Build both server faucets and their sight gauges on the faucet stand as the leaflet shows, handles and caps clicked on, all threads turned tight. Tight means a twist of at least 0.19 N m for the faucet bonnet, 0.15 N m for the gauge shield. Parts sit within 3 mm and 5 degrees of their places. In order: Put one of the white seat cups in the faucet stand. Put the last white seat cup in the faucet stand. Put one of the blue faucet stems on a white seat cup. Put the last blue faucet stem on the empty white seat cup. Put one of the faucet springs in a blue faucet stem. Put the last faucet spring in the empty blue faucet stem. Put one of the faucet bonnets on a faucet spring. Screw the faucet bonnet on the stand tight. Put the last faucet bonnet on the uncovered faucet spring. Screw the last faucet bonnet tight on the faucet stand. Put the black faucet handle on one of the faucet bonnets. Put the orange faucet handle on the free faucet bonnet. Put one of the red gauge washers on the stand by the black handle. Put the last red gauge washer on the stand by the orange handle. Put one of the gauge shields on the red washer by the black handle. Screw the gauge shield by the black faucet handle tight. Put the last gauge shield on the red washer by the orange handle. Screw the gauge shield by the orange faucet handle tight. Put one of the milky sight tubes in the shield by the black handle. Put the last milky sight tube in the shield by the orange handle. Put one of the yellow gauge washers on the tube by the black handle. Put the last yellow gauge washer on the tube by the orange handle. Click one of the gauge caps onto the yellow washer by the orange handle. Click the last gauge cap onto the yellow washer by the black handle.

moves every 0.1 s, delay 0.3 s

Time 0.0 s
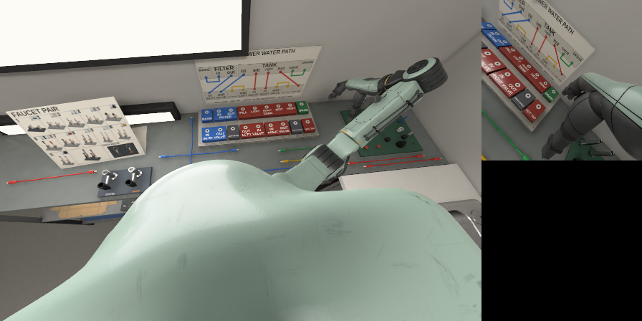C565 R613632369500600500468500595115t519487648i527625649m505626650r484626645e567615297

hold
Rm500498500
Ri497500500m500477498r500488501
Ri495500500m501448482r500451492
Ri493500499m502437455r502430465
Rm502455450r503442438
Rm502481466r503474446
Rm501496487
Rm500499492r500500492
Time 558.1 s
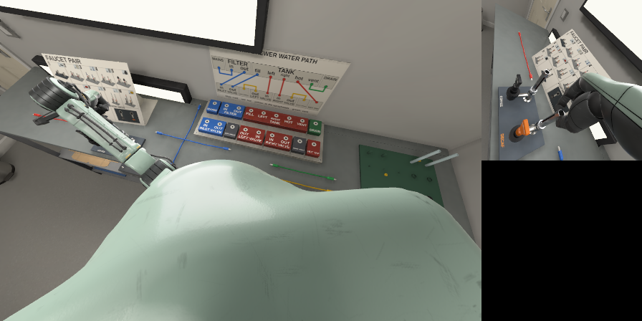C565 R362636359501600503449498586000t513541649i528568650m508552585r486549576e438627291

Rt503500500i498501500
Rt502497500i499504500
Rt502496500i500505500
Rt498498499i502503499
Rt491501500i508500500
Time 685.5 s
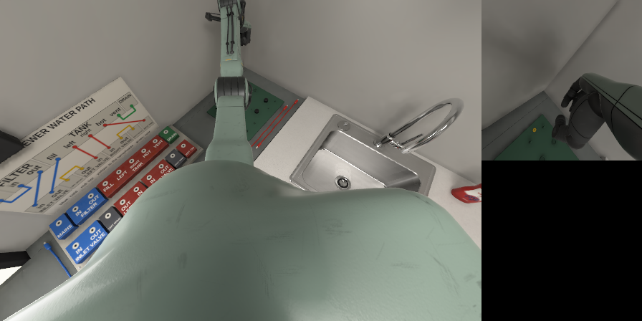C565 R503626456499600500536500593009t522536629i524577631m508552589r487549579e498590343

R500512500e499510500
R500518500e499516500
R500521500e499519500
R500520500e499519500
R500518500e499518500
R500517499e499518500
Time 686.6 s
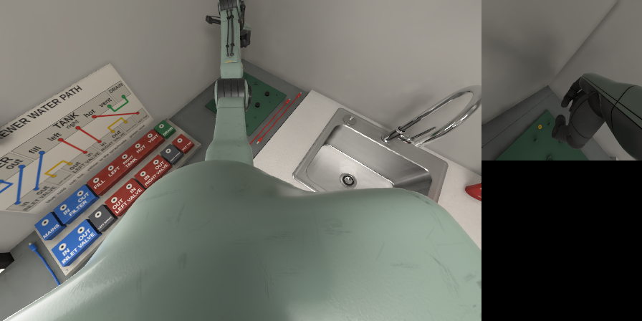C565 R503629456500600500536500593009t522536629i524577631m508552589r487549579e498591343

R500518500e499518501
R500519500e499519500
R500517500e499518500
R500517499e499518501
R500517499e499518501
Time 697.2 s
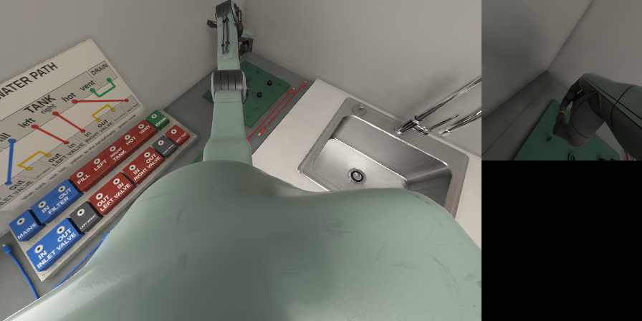C565 R506635458500600500555500584000t522541629i525567631m508553581r486550573e496585344

R500478500e500477500
R500478499e500477500
R500477499e500477500
R500478500e500477500
R500479500e500477500
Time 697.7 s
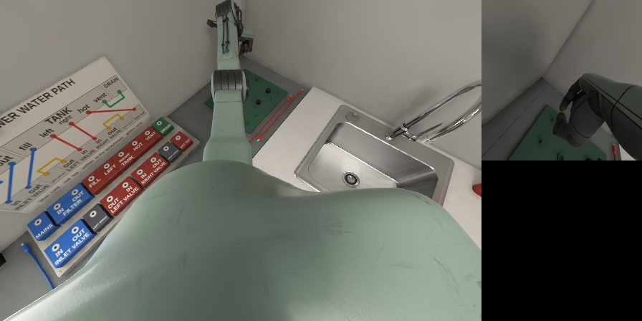C565 R506636458500600500555500584000t522541629i525567631m508553581r486550573e496585344

R500480500e500478500
R500483500e500478500
R500489500e500485500
R500495500
hold
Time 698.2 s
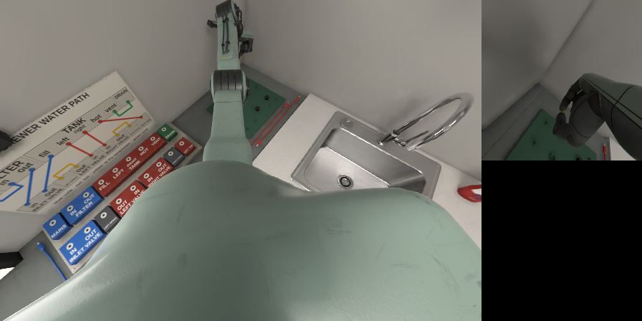C565 R506636458500600500555500584000t522541629i525567631m508553581r486550573e496585344

hold
hold
hold
R495498494500498500500
R490498488500496500500
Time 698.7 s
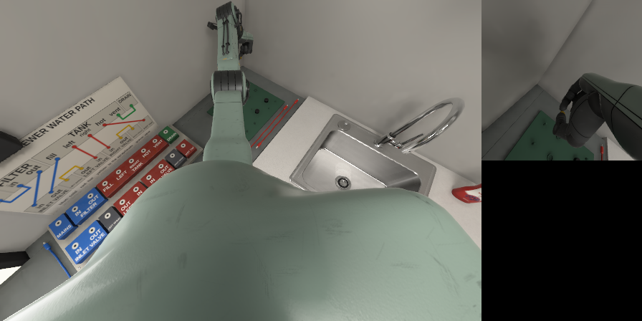C565 R506637458500600500555500584000t522541629i525567631m508553581r486550573e496586344

R488500485500496500500
R487499484500496500500
R484499480501494500500
R482498476501493500500
R481498475501493500500
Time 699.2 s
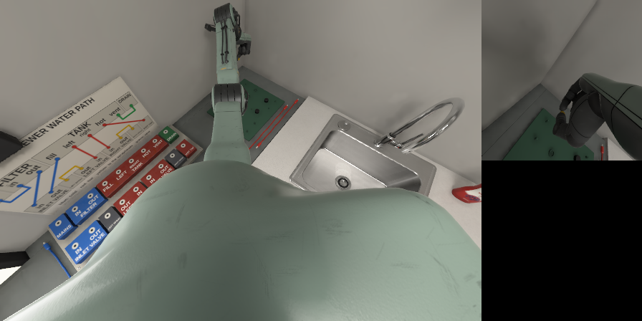C565 R502637454500600501551500586000t522541629i525567631m508553581r486550573e495596341

R478497473501492501500t501504498r500500499
R474498468500490501500m500500499
R471497464500489500500
R469497462501489500500
R465496456501488501500
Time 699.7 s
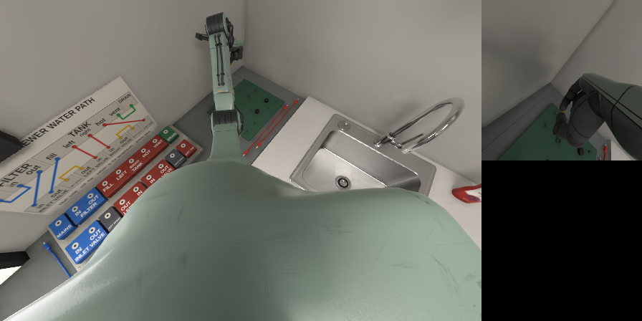C565 R492635441499600504539497592000t522541629i525567631m508553581r486550573e492614331

R462496451501486501500
R458496447501484501500
R453495442502483501500
R449495438502482501500
R448495435501481501500
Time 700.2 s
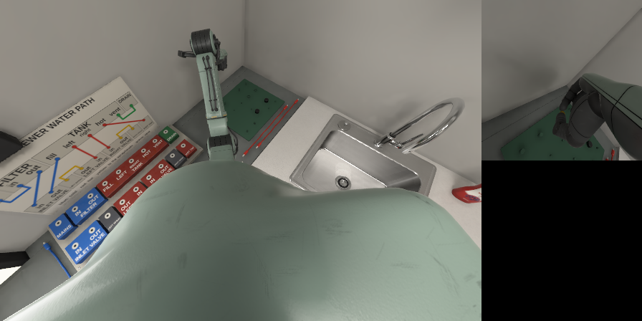C565 R474633418498600507518493598000t523541629i525567631m508553580r487550572e486631317

R447494434501480501500
R447495434502480501500
R448495434502480501500
R448495432502480501500
R449495431501480501500
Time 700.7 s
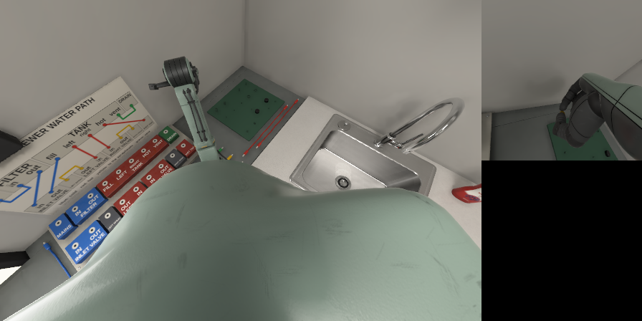C565 R446630385494599511484488598000t523541629i525567631m508553580r487550572e479644299

R451496431501480501500
R452496430502479501500
R453497429502479502500
R454497428502479502500
R456497428502479501500
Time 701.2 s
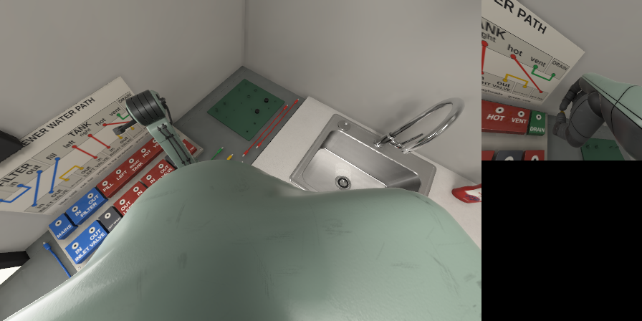C565 R418628348488598514449482584000t523541629i525567631m508553580r487550572e471650282

R457497427502478501500
R458498426501478500500
R459498426500479499500
R460498425500478498500
R462499423500478497500
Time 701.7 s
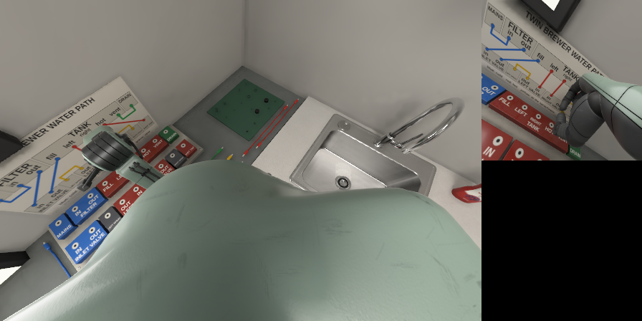C565 R393626309482597514421477557000t523541629i525567631m508553580r487550572e465653266

R464499422500478497500
R465499422500478497500
R467500421500478497500
R469501420499478497500
R470501419499477497500
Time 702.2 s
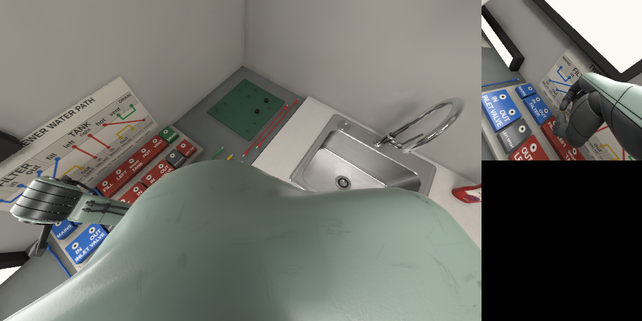C565 R372625267482598509404481521000t523541629i525567631m508553580r487550572e453650253

R471501419500477497500
R473501418500478497500
R475502417499478497500
R475502417499477497500
R476501420500478497500
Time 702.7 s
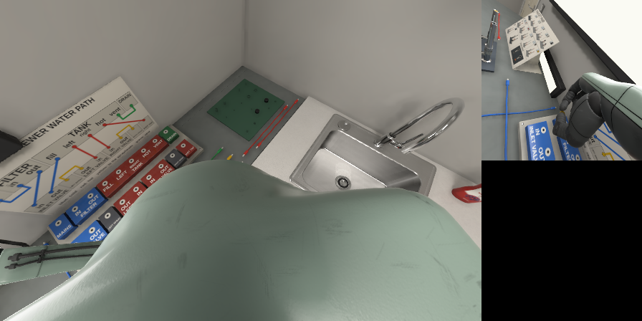C565 R355626224487599504403488480000t523541629i525567631m508553580r487550572e440642238

R478501427499480498500
R479502433499482498500
R481501440499484498500
R483500445499486499500
R485501450499487499500
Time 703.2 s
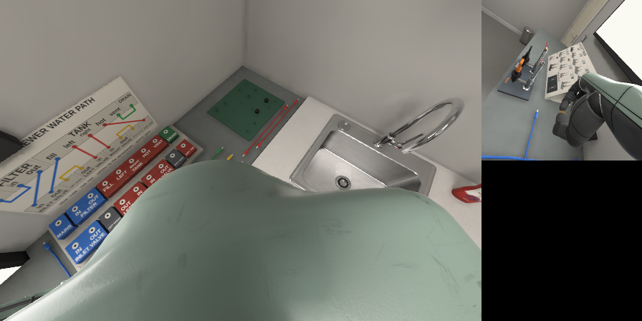C565 R342627181494600501418495442000t523541629i525567631m508553580r487550572e428628222

R487501455499488499500
R487500459499489499500
R489500464499490499500
R490500469499490500500
R492505476499493500500
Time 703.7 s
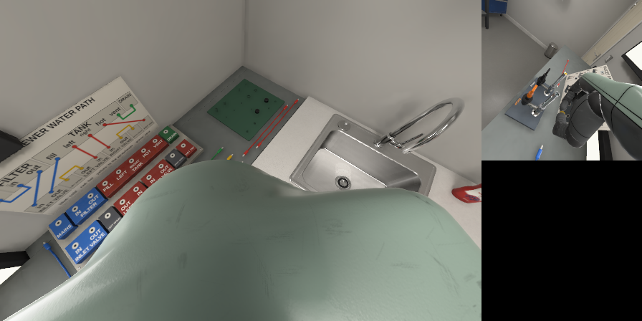C565 R333628152499600501436500423000t523541629i525567631m508553580r487550572e419611209

R495510484
R498510492
R499505498
Rt500502499
Rm500500501
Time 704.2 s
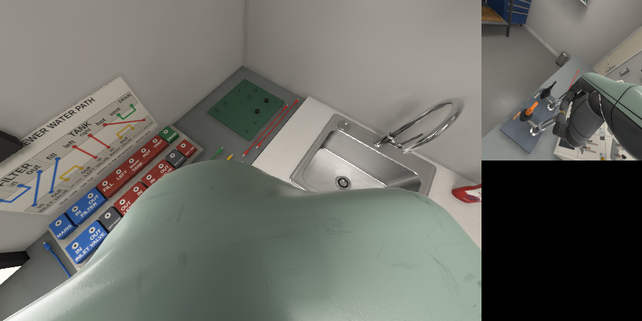C565 R329631137501600500448501414000t523541629i525567631m508553580r487550572e414595202

Rr500500501
Rt501503499
R500499500
hold
R500499501
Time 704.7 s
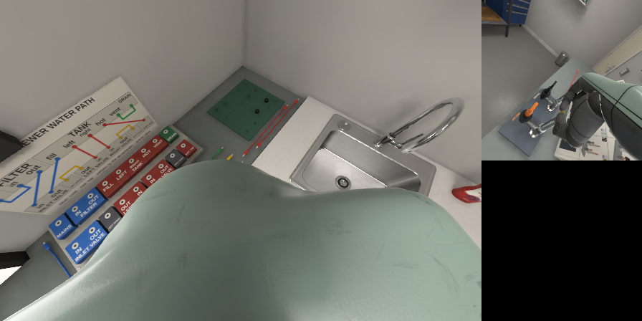C565 R328632136500600500448500415000t523540629i525566631m508553581r487550572e414596202

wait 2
R500500500
R499500502
R497500503
R497501504
R497501504
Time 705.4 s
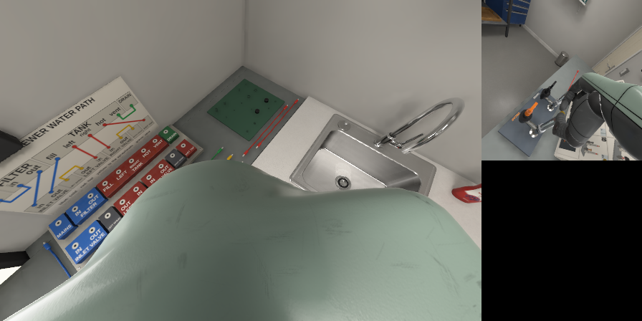C565 R328632136500600500448500415000t523540629i525566631m508553581r486550573e414595202

hold
hold
hold
hold
R502502500
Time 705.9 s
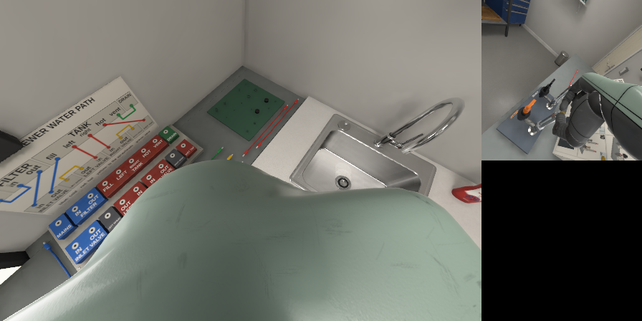C565 R327632138500600500448500415000t523540629i525566631m508553581r486550573e413595203

R503504500
R503504500
R501503500
hold
R500501500
hold
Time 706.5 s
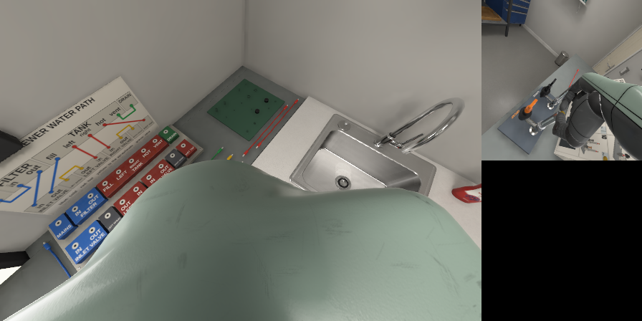C565 R328633138500600500448500415000t523540629i525566631m508553581r486550573e414596203

hold
hold
R501501500
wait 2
R500500501
R500501501
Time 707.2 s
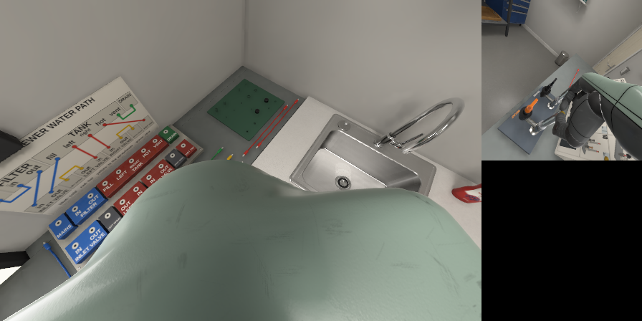C565 R328634138500600500448500415000t523540629i525566631m508553581r486550573e414597203

hold
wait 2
R501500499
R501501499
hold
hold
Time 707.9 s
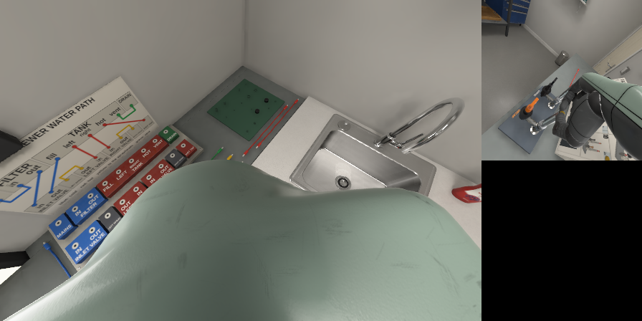C565 R328635138500600500448500415000t523540629i525566631m508553581r486550573e414597204

Rt500501499i500499499
Rt500500501i500499500
Rt500499500i500501500
hold
Rt500498500i500502500
